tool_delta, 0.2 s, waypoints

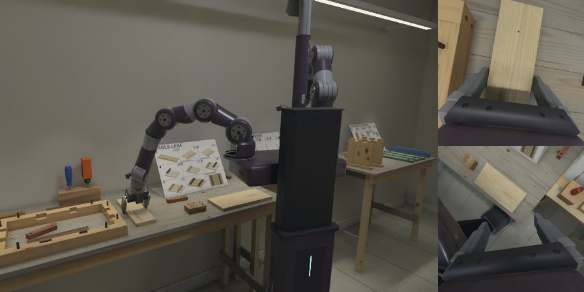R 337 262 1537, -41 91 1, 14 5 99, 94. L -391 572 1325, -26 88 39, 84 0 55, 94. Base. Camera 1414, 0 20 98, 100 -2 0

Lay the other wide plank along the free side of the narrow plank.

R500500500500500500500 L499500502500500500500 B500500500
